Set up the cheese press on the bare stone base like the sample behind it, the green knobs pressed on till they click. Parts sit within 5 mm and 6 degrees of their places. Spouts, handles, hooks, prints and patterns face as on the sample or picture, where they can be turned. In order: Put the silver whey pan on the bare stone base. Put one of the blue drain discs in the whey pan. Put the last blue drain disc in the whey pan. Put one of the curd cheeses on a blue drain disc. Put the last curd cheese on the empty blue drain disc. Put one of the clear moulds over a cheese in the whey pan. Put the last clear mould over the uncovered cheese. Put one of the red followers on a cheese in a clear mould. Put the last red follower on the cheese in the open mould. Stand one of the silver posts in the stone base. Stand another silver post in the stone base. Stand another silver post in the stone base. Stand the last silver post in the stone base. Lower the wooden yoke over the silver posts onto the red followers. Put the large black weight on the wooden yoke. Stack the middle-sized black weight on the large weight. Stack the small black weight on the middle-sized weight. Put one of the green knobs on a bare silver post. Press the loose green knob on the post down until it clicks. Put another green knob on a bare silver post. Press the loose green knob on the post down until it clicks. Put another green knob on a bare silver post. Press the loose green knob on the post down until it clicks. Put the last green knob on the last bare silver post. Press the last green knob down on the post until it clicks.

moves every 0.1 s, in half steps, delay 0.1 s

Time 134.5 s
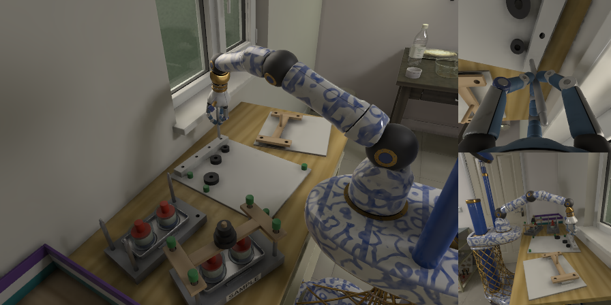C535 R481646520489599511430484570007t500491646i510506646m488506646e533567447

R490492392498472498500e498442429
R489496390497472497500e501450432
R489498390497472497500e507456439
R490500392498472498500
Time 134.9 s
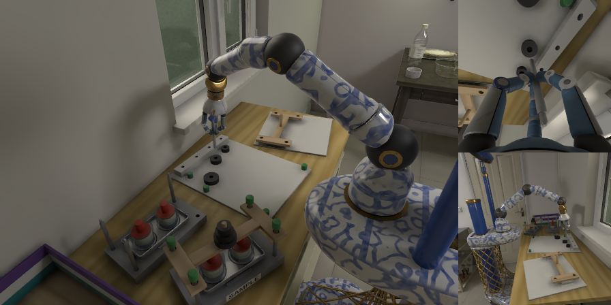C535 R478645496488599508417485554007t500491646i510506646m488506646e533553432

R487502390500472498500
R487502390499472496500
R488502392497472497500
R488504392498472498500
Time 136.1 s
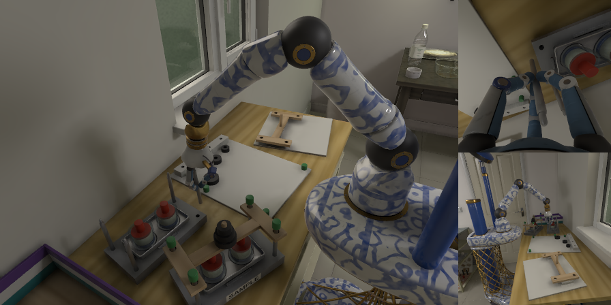C535 R470649423490599500401490493007t500491646i510506646m488506646e538540401

R497510476e496504493
R501502494
hold
hold
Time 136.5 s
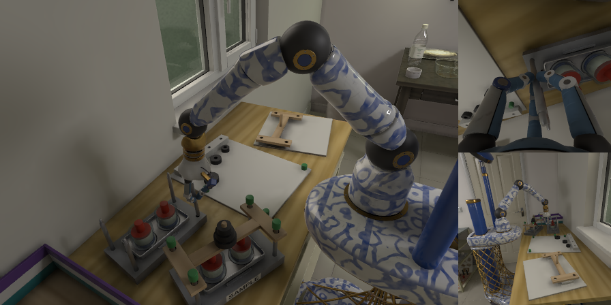C535 R469652416490599499401490487007t500491646i510506646m488506646e537541398

hold
hold
R500500502
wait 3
R502500502500500502500
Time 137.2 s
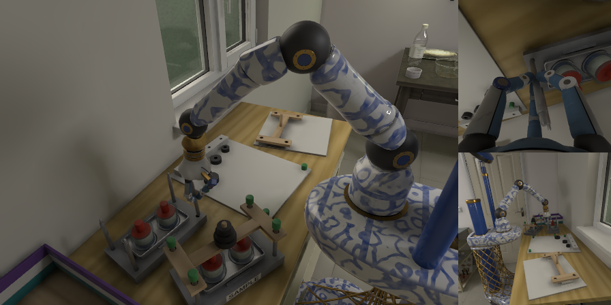C535 R469652416490599499401490487007t500491646i510506646m488506646e537541398

R502506502499500506500
R500508502498500509500
R500508500
R500508500
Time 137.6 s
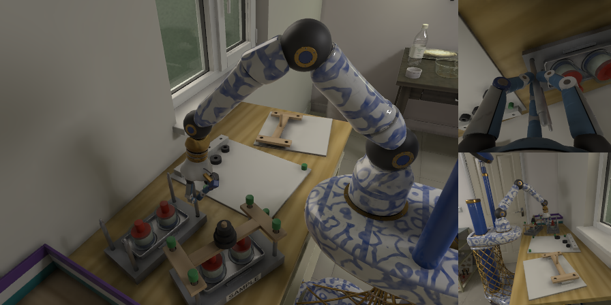C535 R469654417485599498402485487007t500491646i510506646m488506646e538540399

R500508500
R500508500
R500508500
R500508500
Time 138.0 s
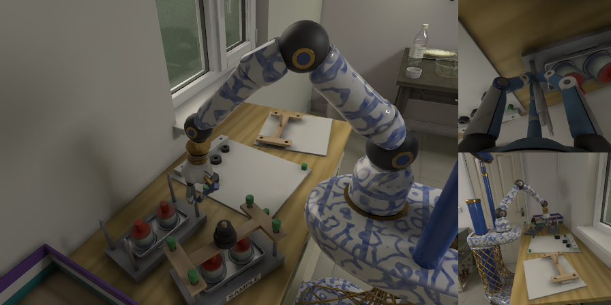C535 R469656417485599498402485487007t500491646i510506646m488506646e537541399

R500508500
R500510500
R500510500
R500508500
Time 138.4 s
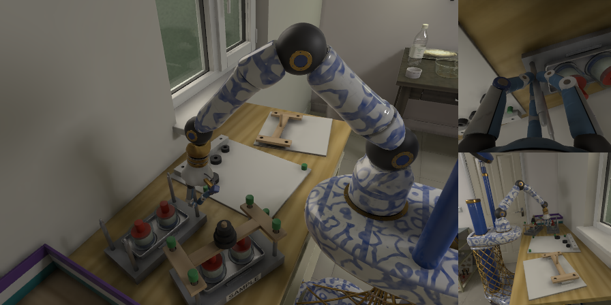C535 R469658417485599498402485487007t500491646i510506646m488506646e536542400

R502508500
R502506500
hold
hold
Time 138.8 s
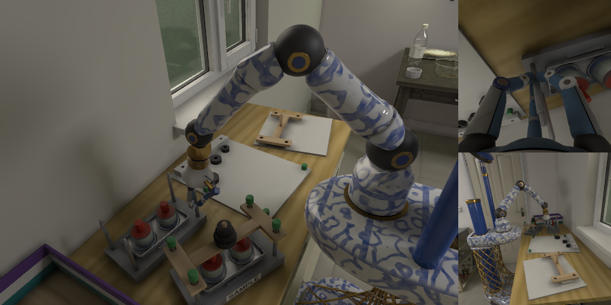C535 R469660417485599498402485487007t500491646i510506646m488506646e535543400

R500502500t500504498i495497497m506497497
R500502500500498500500t500499500i499500500m501500500
Ri501500500m499500500
Rt500498500i501501500m498501500
Rt500498500i502501500
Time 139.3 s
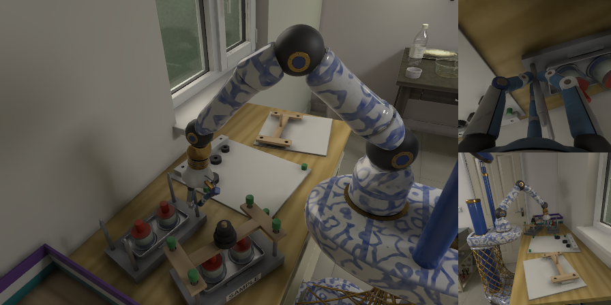C535 R469660417485599498402485486010t500490646i512506647m487507647e535543400

R500496500500498500500t500497500i502502500m498501500
R500476500500500500500t500490500i507504500m493504500
R500454500500502500500t500486500i510506500m490506500
R500428500500502500500m492505500
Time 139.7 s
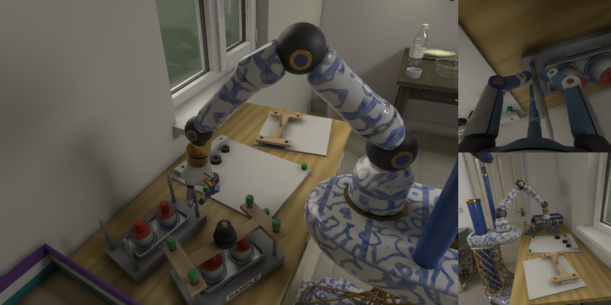C535 R469657417485599498402485486020t500483647i515509647m483509647e536542400

R500410502m496503500
R501418504m499501500
R504438507
R517460529500496498500
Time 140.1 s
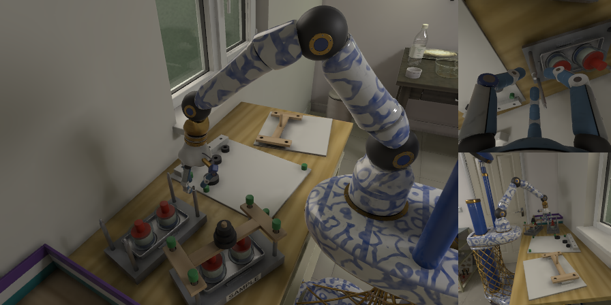C535 R469639417485599498402485487036t500474646i522513647m477513647e544535399

R530476553500494498500
R544488574500492498500
R552496587501490496500
R554500592501490496500e515492531
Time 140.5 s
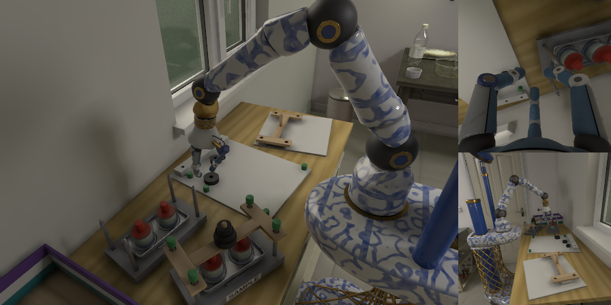C535 R477634430486599498403486482036t500474646i523513647m477513647e549531404

R556502594501490496500e511496532
R556504592501488496500e510498537
R556506594502488498500e509502539
R554508594502490498500e505504540
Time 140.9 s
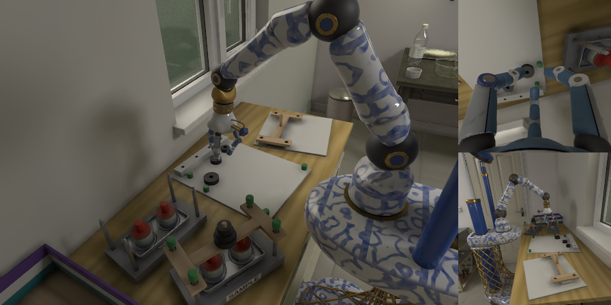C535 R489635451489599497404489473036t500474646i523513647m477513647e552530412

R554508592501490496500e501506541
R554508592501490496500e502510543
R556510592502490498500e502512545
R556510592502490498500e500514545
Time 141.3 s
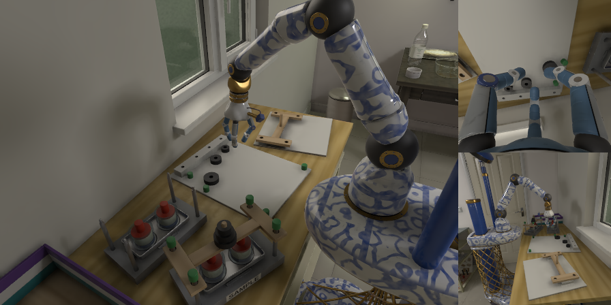C535 R502637472492600497407491465036t500474646i523513647m477513647e553532422

R556512592502490498500
R554512592502488498500
R554512592502488498500
R554512594503490497500
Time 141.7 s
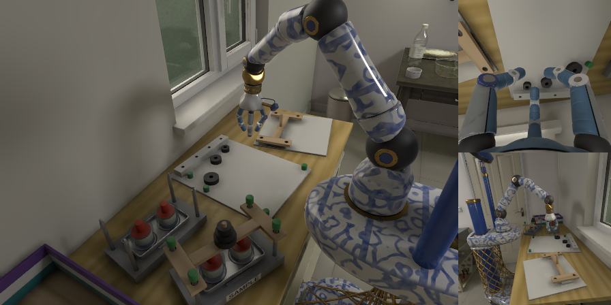C535 R515640492494600497410493457036t500474646i523513647m477513647e554535433

R554512592503490497500
R554512592503490497500
R556512592502490498500
R554514592502490498500
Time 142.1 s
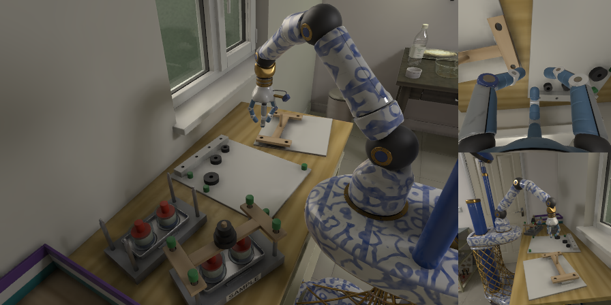C535 R527642513496600498414495450036t500474646i523513647m477513647e556542446

R554514592503490497500e511546557
R554516592503490497500e513552557
R554516592504490499500e520556559
R553520590504490499500
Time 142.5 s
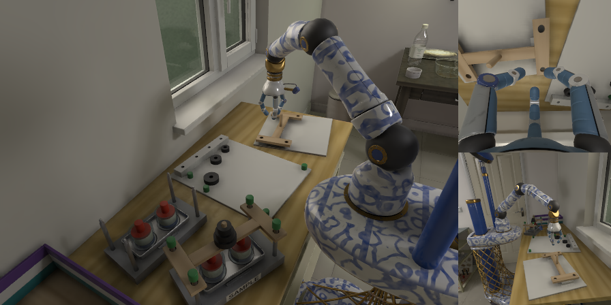C535 R539646534499600498418498443036t500474646i523513647m477513647e559553460

R550522583504490499500
R537522563502492500500
R524520542502496500500
R511512520
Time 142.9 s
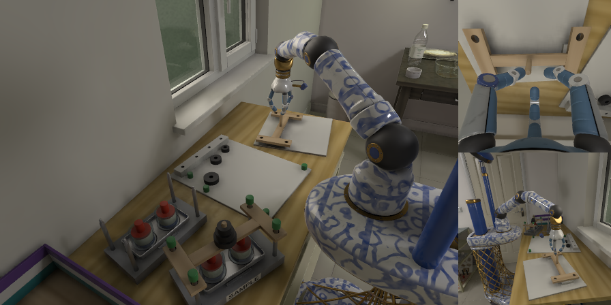C535 R549650550499600499422499438036t500474647i523513647m477513647e565567472

R503502505502500500500
hold
hold
R498516502t500503500i497498500m502499500
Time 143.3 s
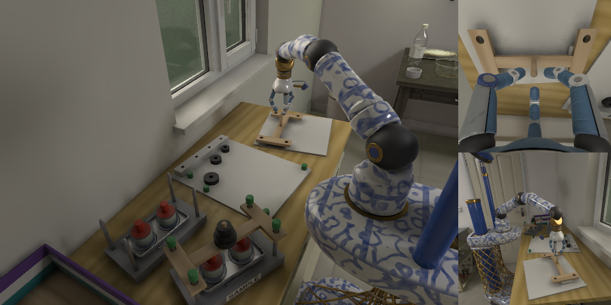C535 R550651551500600500422500437036t500474646i523513647m477513647e566570474

R497534503t500505500i496497500m504497500
R498550502i496497500
R500558500t500505500i495497500m504497500
R500552498t500505500i495498500m505498500
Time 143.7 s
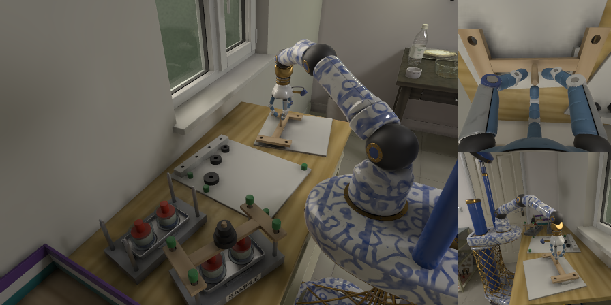C535 R550660552500600500422500438028t500478646i519511647m481511647e566574475

R500538500t500505500i495498500m505498500
R500520500t500505500i495497500m505498500
Rt500505500i495497500m505497500
Rt500505500i495497500m505497500
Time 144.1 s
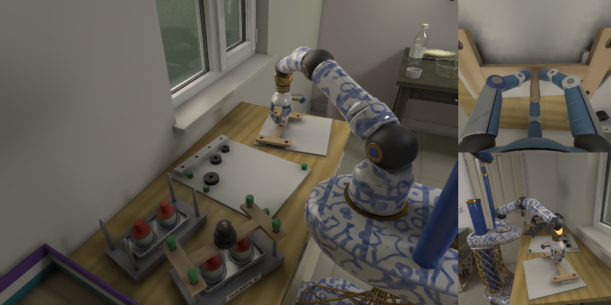C535 R550667552500600500422500438016t500484647i514508647m486508647e565578477

Rt500505500i495497500m505497500
Rt500501500i498499499m501499499
Rt500506496i491494494m509495494
Rt500512493i483490489m516491489
Rt500516490i479488485m521488486
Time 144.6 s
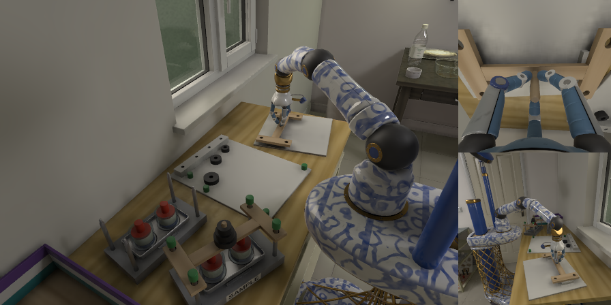C535 R550667552500600500422500438011t500487647i511507647m488507647e565578477

Rt500516491i480489486m519489487
Rt500515492
R500496498i481489487
R497480495
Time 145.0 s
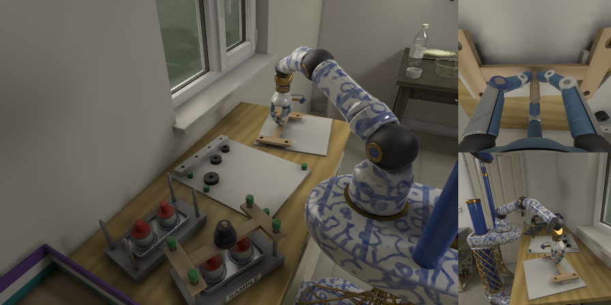C535 R550667552500600500422500438008t500488646i510506646m489506646e565578477

R491464488
R476452466500502500500
R460446443500504500500
R447448428500504500500e464428442
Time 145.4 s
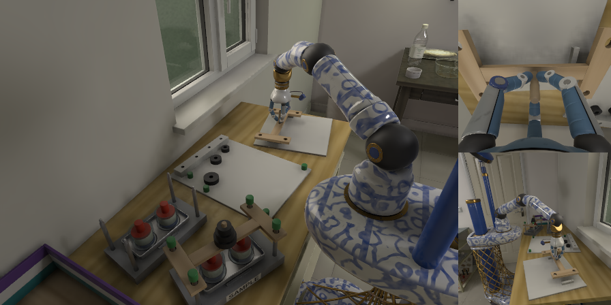C535 R547661548500600500421500438008t500488646i510506646m489506646e564571473

R443456421500504500500
R441462419498504498500
R440466417498504498500
R438470416500504500500
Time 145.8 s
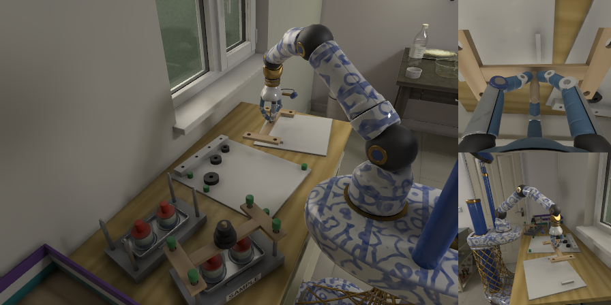C535 R535651531500600500420500441008t500488646i510506646m489506646e556556460

R437470414498504500500
R440472415498504498500
R440474417498506498500
R438474416e481472443
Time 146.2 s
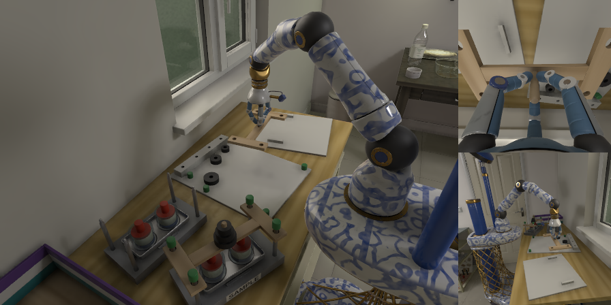C535 R521645513500600500418500443008t500488646i510506646m489506646e552546447

R438476416500504500500e481476443
R440478415500506500500e486480446
R440478415
R438478416498504500500
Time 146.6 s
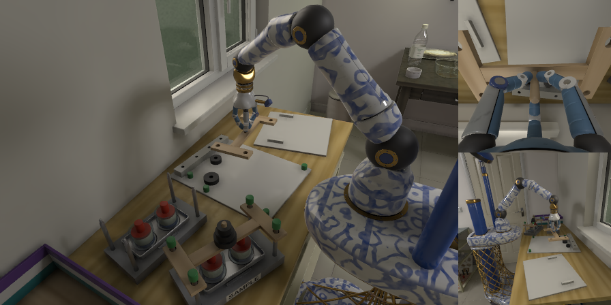C535 R507639494500600500415500447008t500488646i510506646m489506646e548540434

R438478416498506500500
R438480416500504500500
R438480416500504500500
R438480416500504500500
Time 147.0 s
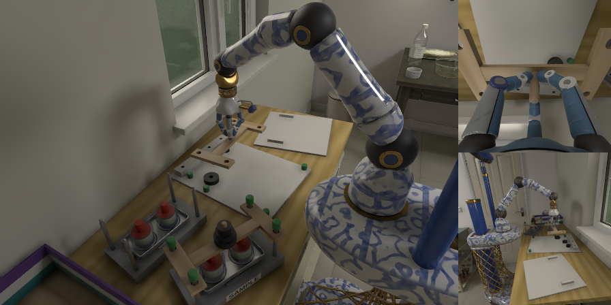C535 R493635475500600500414500450008t500488646i510506646m489506646e546538424

R440482415498504500500
R440482415498506500500
R438482416e476510458
R437484414500504500500e474514459
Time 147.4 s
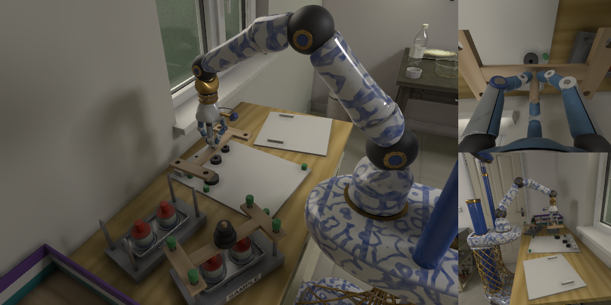C535 R479631456500600500412500453008t500488646i510506646m489506646e543538416

R437486414500506500500
R438486416
R438486416500504502500
R438490416500506502500
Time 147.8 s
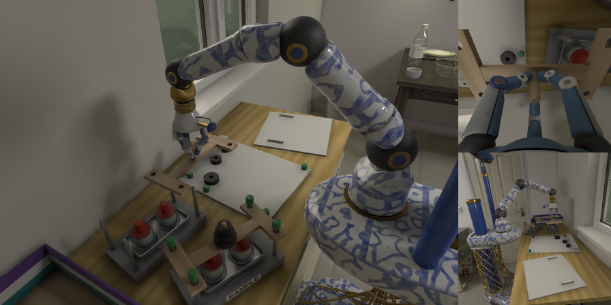C535 R465628437500600500410500456008t500488646i510506646m489506646e537542407

R437492414
R437496414498504500500
R438500416498506500500
R441508421
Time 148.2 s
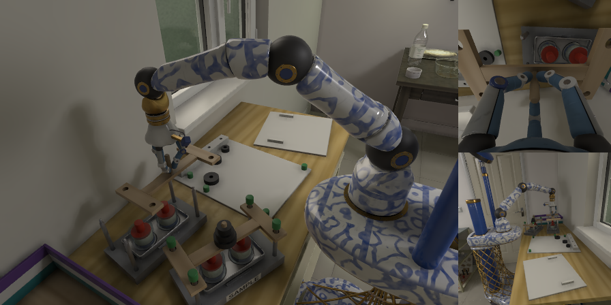C535 R451626418500600500409500459008t500488646i510506646m489506646e529550401

R447516428500504502500
R464524449
R479528472
R492516492
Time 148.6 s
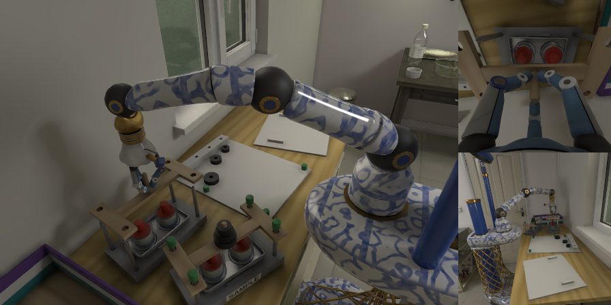C535 R440630402500600500407500462008t500488646i510506646m489506646e521562396

R498504498
hold
hold
R503504503498500500500
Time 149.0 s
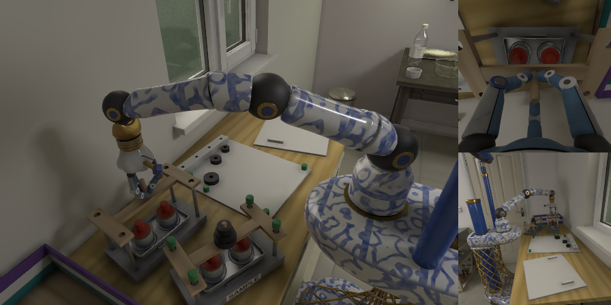C535 R438632401500600500407500462008t500488646i510506646m489506646e520564396

R505510503
R505512503498502500500
R502510500
R500510500
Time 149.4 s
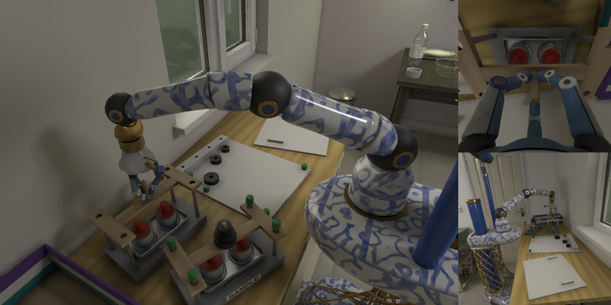C535 R439634401499600499407499463008t500488646i510506646m489506646e520563396

R500510500
hold
hold
R502500500
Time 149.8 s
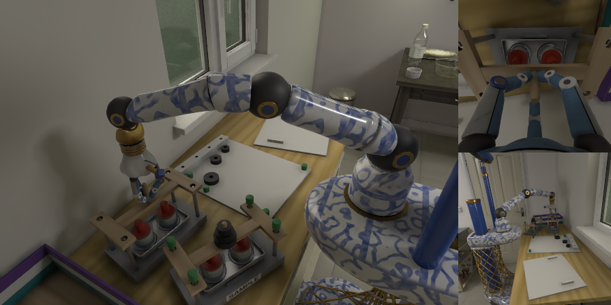C535 R439636401499600498407499463008t500488646i510506646m489506646e520564396

hold
hold
hold
R500500502
R500502502m518488488
